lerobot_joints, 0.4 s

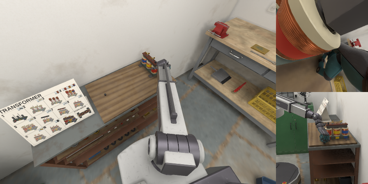R joints 23 76 159 -30 -44 20, 686 -346 18, -16 -25 -96, 83 -56 1, 0, tips 18 34 104, 19 60 104, 7 33 79, -9 29 71, -16 30 61. Torso joints 689. Base. Camera 22 148 837, 54 -18 -82, -32 -95 0
{"j1.pos": 23.4, "j2.pos": 75.9, "j3.pos": 158.7, "j4.pos": -29.5, "j5.pos": -43.8, "j6.pos": 20.4, "grip.pos": 0, "thumb_x.pos": 17.9, "thumb_y.pos": 34.4, "thumb_z.pos": 103.9, "index_x.pos": 18.6, "index_y.pos": 59.9, "index_z.pos": 104.1, "middle_x.pos": 6.8, "middle_y.pos": 32.7, "middle_z.pos": 78.5, "ring_x.pos": -8.5, "ring_y.pos": 29.4, "ring_z.pos": 71.4, "little_x.pos": -16.4, "little_y.pos": 30.1, "little_z.pos": 61.5, "t1.pos": 688.6, "forward.pos": 0.0, "left.pos": 0.0, "turn_left.pos": 0.0}

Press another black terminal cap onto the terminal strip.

{"j1.pos": 23.3, "j2.pos": 78.6, "j3.pos": 153.0, "j4.pos": -28.6, "j5.pos": -46.6, "j6.pos": 19.1, "grip.pos": 0, "thumb_x.pos": 18.1, "thumb_y.pos": 40.6, "thumb_z.pos": 100.4, "index_x.pos": 19.8, "index_y.pos": 51.9, "index_z.pos": 100.0, "middle_x.pos": 6.8, "middle_y.pos": 31.4, "middle_z.pos": 73.3, "ring_x.pos": -8.5, "ring_y.pos": 28.1, "ring_z.pos": 66.3, "little_x.pos": -15.6, "little_y.pos": 30.9, "little_z.pos": 57.7, "t1.pos": 688.6, "forward.pos": -0.1, "left.pos": 0.0, "turn_left.pos": 0.0}
